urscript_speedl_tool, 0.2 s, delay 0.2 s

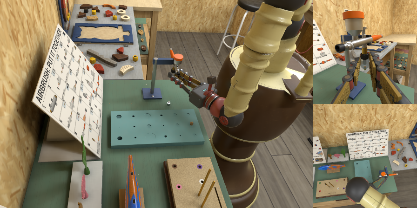R 132 592 808, -65 1 76, 76 1 65, 20. Base. Camera 713, 7 68 73, 100 -10 0

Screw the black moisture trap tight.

speedl(in_tool([-0.001, 0.004, -0.002, 0.56, -0.02, 0.01]), a=5)
rq_move(189)
set_base([0.000, 0.000, 0.00])
